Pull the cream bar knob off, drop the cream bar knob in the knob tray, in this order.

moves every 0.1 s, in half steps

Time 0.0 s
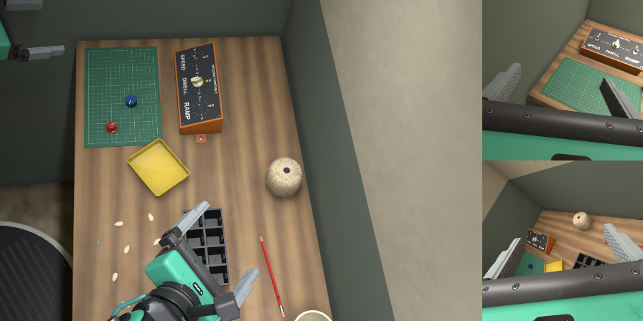C563 R518692316548542577563544436110e427733257 L430736439580539546547507412110e294721419

R498498499 L498498499
R497502505498498499500
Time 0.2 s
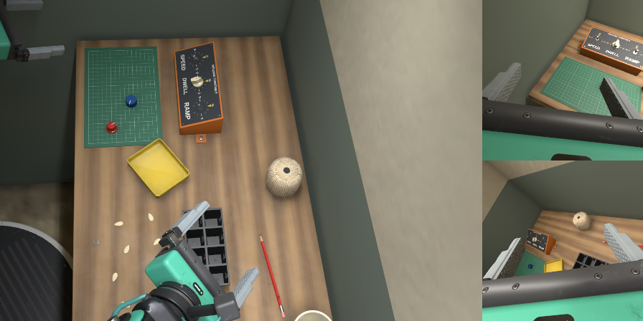C563 R518693316548542577563544436110e427733257 L430736439580539546547507412110e294721419

R494506515497496496495
R493516530494494494500
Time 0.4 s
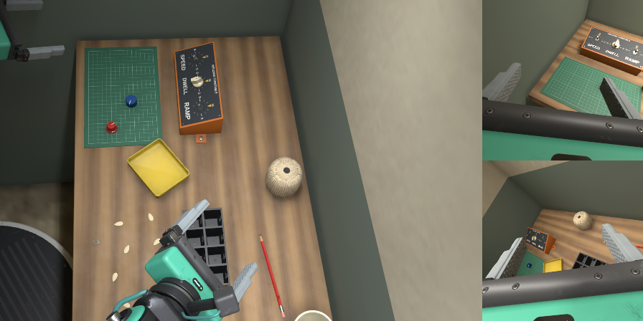C563 R517694318547542577565542437105e426733257 L430736439580539546547507412110e294721419

R489526549491490491496
R488536567489486487500
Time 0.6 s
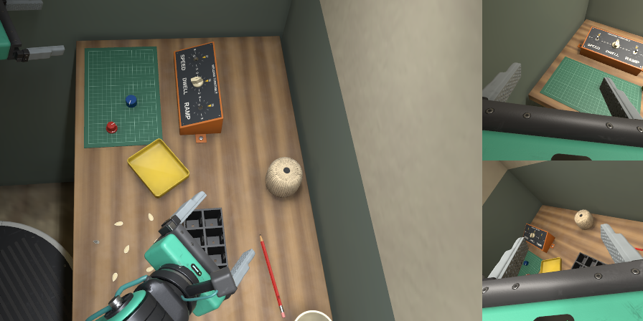C563 R517696323546543577568539438101e426734258 L430736439580539546547507412110e294721419

R485544581487482486493
R484546587485480485500
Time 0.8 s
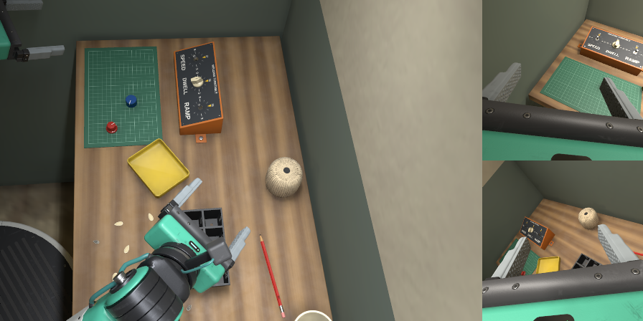C563 R515703334542545578576530442094e425734260 L430736439580539546547507412110e294721419

R483548589484480484493e502508529
R483550589486480483500
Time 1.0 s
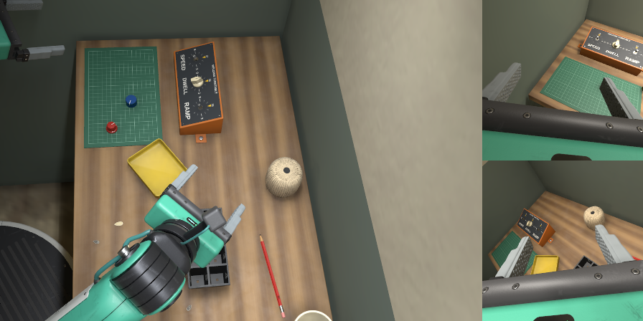C563 R513708344539547579581522446087e426735263 L430736439580539546547507412110e294721419

R485550590486480483493
R485550590486478483500
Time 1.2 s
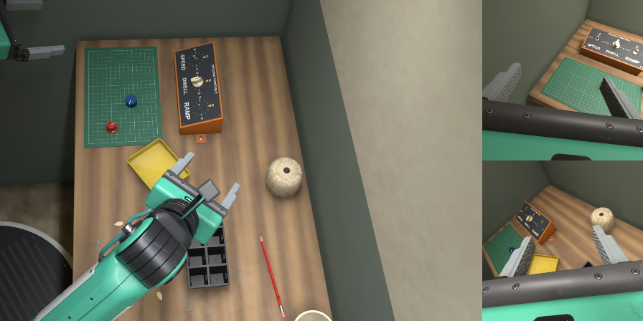C563 R512714354536549579586514452080e426736266 L430736439580539546547507412110e294721419

R483548589488478484492
R486550588488478484500e517504532
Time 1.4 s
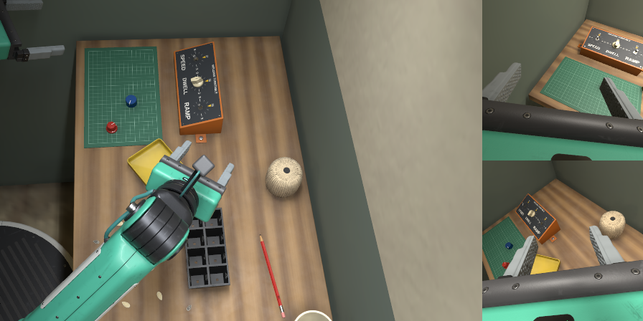C563 R510719364533551580591507459072e428736269 L430736439580539546547507412110e294721419

R486550588489478483493e519504536
R486550588489478483500e524502536
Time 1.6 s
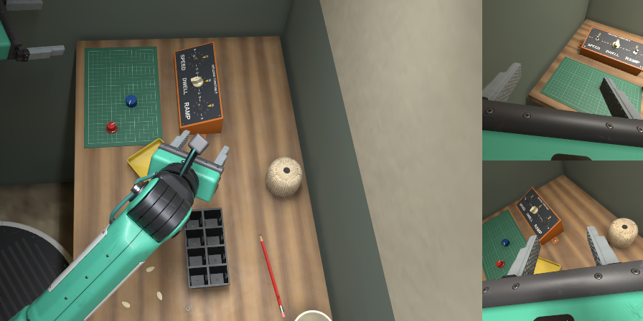C563 R509725374529552580594499466065e430736273 L430736439580539546547507412110e294721419

R486550588488478484494e527500538
R487548589488478484500e530498541
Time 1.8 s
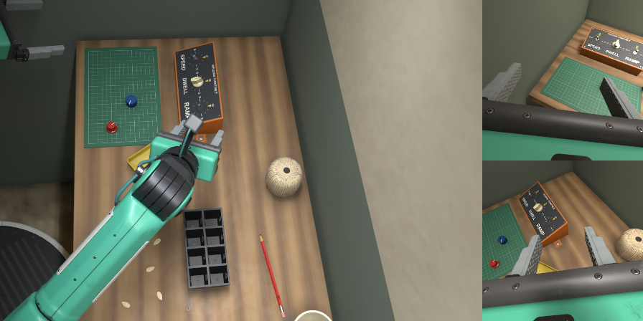C563 R507730383526554580596492474059e433736277 L430736439580539546547507412110e294721419

R487550589491478484495e531498542
R488552587491478484500e531496542
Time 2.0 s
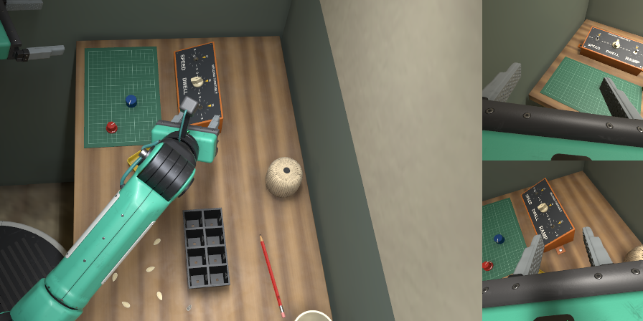C563 R506736393522555580597485483054e436736281 L430736439580539546547507412110e294721419

R489552586491478484497e534494546
R491550586491476484500e536492550
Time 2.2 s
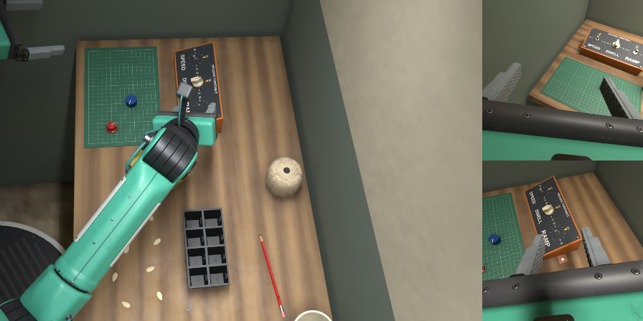C563 R505742403519557580597478492051e440736286 L430736439580539546547507412110e294721419

R491550586493476484500
R493548579494478485500
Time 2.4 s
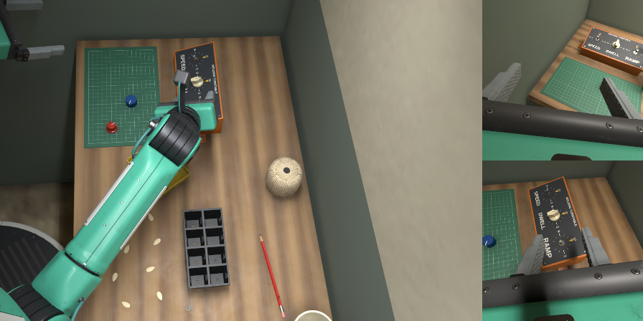C563 R504748413515558580596472502051e444735292 L430736439580539546547507412110e293721419

R496542566496482486500
R499532547496486491500
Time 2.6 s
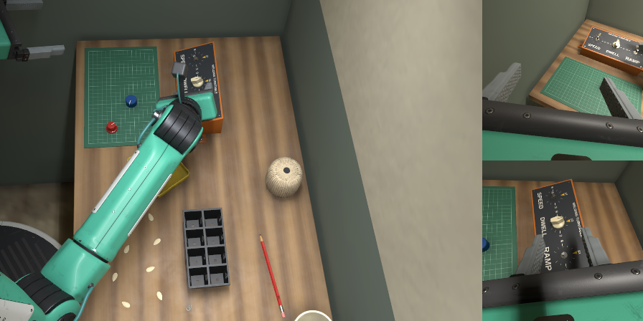C563 R503751418514558580595469507051e447733296 L430736439580539546547507412110e293721419

R501520530497490494500
R501510514
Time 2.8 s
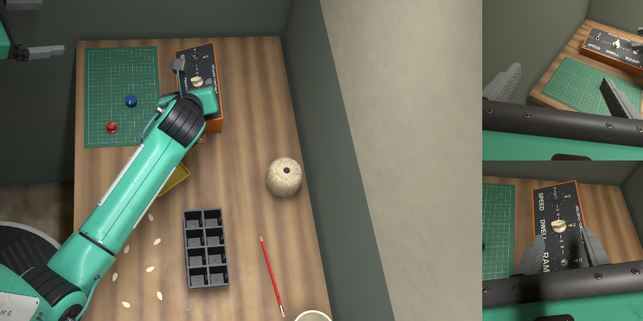C563 R503754422512559580593466512051e449732299 L430736439580539546547507412110e293721419

R500502504
hold
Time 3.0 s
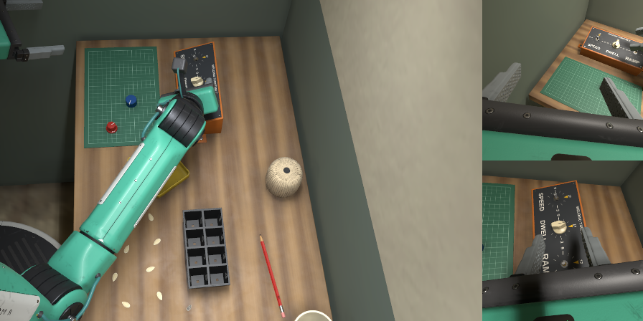C563 R503755423512559580593466512051e449732300 L430736439580539546547507412110e293721419

hold
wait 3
R499496497
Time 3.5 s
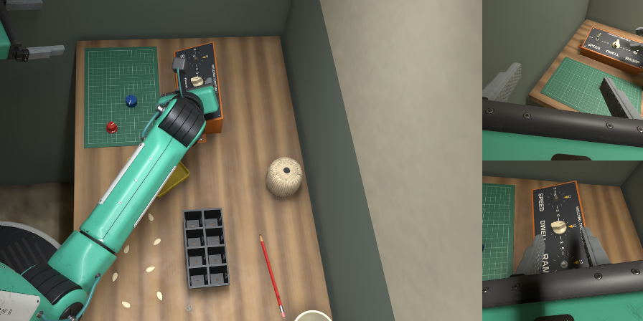C563 R503755423512559580593466511051e449732300 L430736439580539546547507412110e293721419

hold
hold
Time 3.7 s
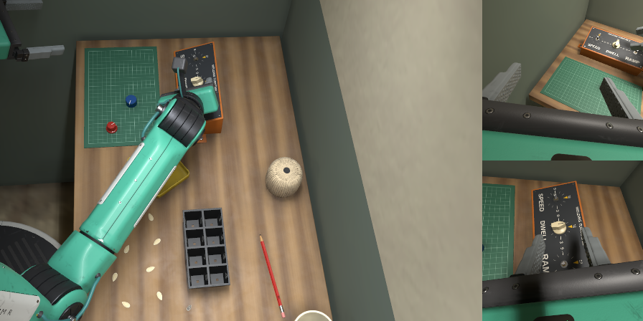C563 R503754423512559580593466511051e449732300 L430736439580539546547507412110e293721419

R499500497500500500497
R498504504
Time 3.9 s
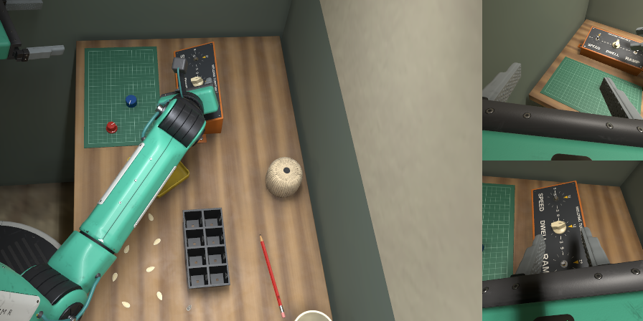C563 R504755423512559580593466511048e449732300 L430736439580539546547507412110e293721419

R497512514501498498495
R497520526
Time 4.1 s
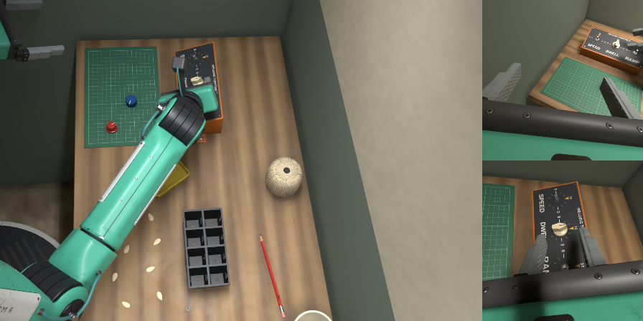C563 R503756425511559580593466512045e450732301 L430736439580539546547507412110e293721419

R496528532
R498526533
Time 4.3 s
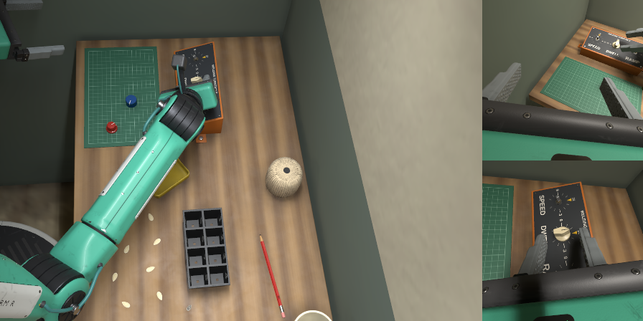C563 R503760429511559580593466512045e450731304 L430736439580539546547507412110e293721419

R500520530502500501495
R500514521
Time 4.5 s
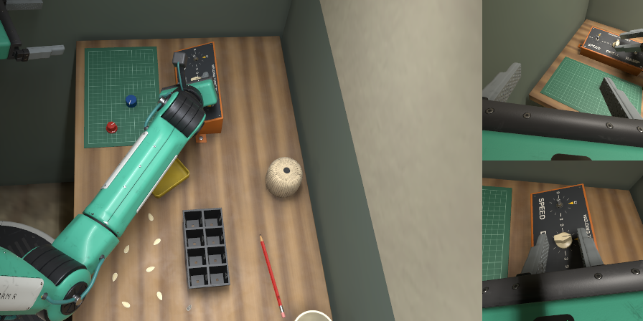C563 R503762432511559580593466512040e450730307 L430736439580539546547507412110e293721419

R500510512
R500504504
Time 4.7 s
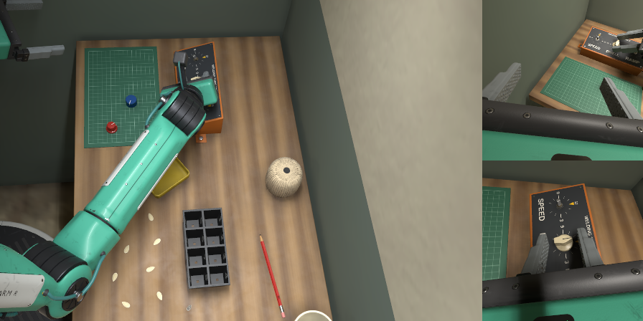C563 R503763433511559580593466512040e450730309 L430736439580539546547507412110e293721419

R499500502
Re496500507
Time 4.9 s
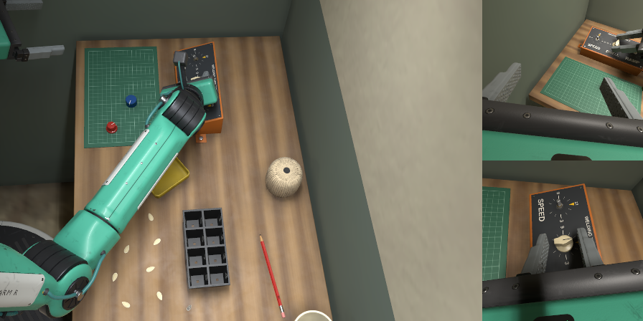C563 R503763434511559580593466512040e450730309 L430736439580539546547507412110e293721419

R499498497500500500460
R499498497
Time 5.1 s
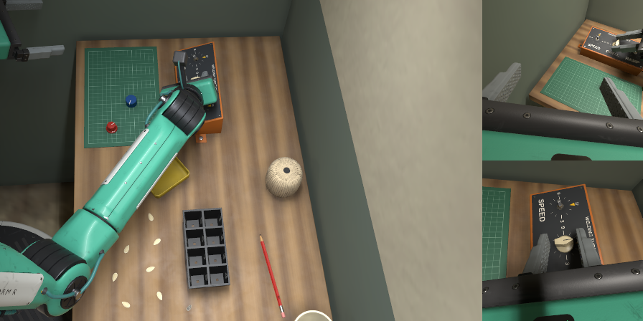C563 R503763433511559580593466512027e450730310 L430736439580539546547507412110e293721419

hold
hold
hold
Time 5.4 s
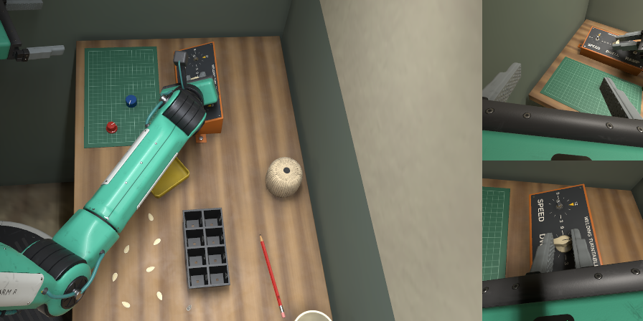C563 R503763433511559580593466512024e450730310 L430736439580539546547507412110e293721419

hold
R496492498
R495488497
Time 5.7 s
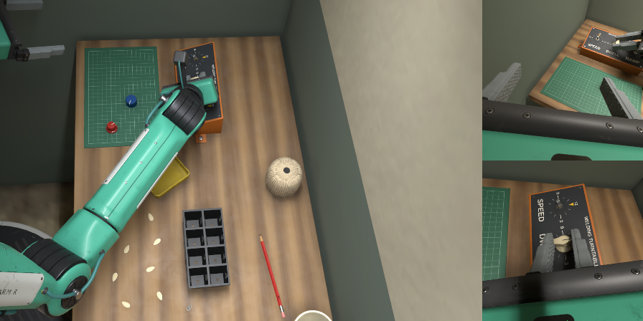C563 R503763433511559580593466512024e450730310 L430736439580539546547507412110e293721419

R495486497
R493482496
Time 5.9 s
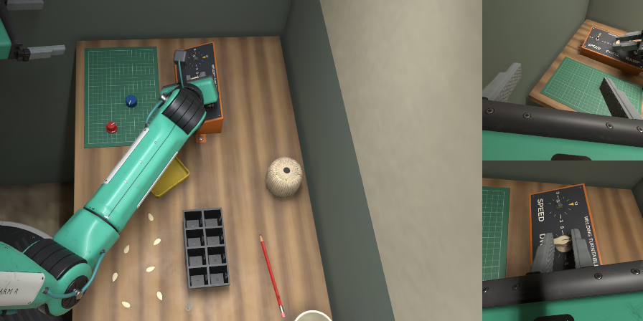C563 R503763433511559580593466512024e450730309 L430736440580539546547507412110e293721419

R492480498
R490476497
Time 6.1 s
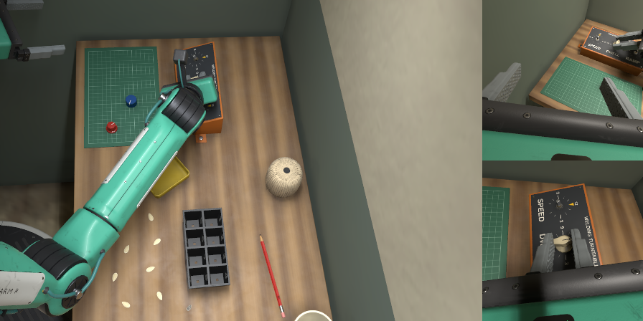C563 R503763433511560579593466512024e449730309 L430736440580539546547507412110e293721419

R489472496
R489470496
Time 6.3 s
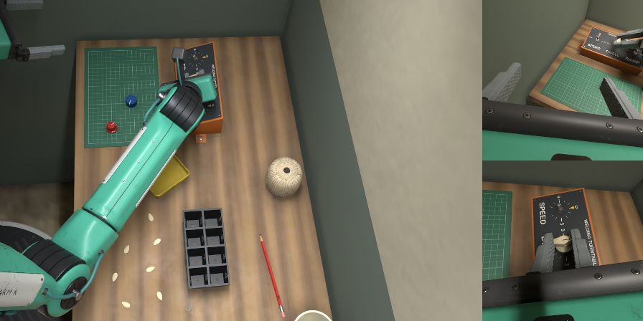C563 R502760433511559580593466512024e449730309 L430735439580539546547507412110e293721419

R490474497
R495482497
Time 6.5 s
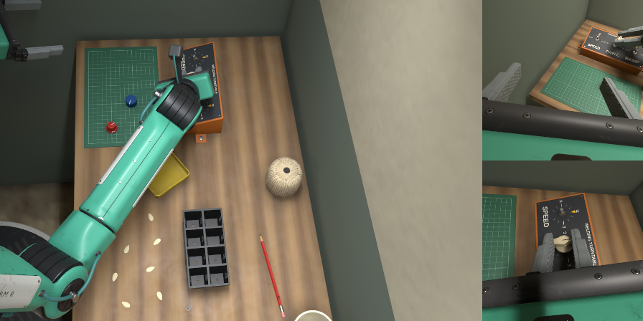C563 R501758433511559580593466512024e449731309 L429735439580539546547507412110e293721419

R496484498
R496488498
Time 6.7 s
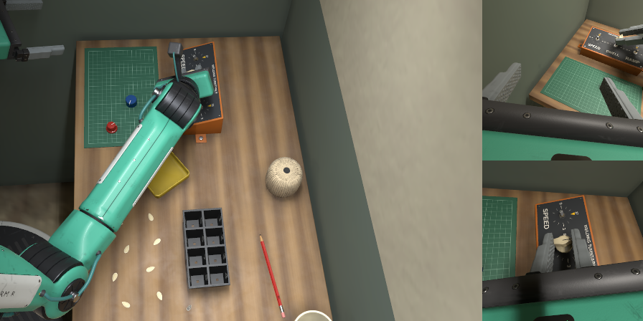C563 R501756433511559580593466512024e449731309 L430736439580539546547507412110e293721419

R496492498
hold
